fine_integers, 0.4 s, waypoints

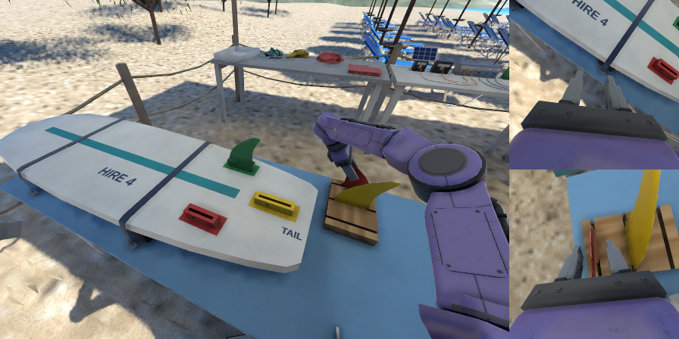R 575 -432 114, -33 -55 -77, -86 51 0, 45. L 350 411 288, 64 -5 -77, -8 -100 0, 40. Base. Head -7 42. Camera 133 -11 578, 73 -9 -67, -12 -99 0
57499,-43206,11389,12384,-21699,4480,4463,34980,41075,28806,29276,-1148,10568,4018,0,0,0,-1252,7397

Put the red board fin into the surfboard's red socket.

57464,-43294,11216,12398,-21697,4498,463,34980,41110,28792,29275,-1145,10568,4018,2,0,2,-1251,7397
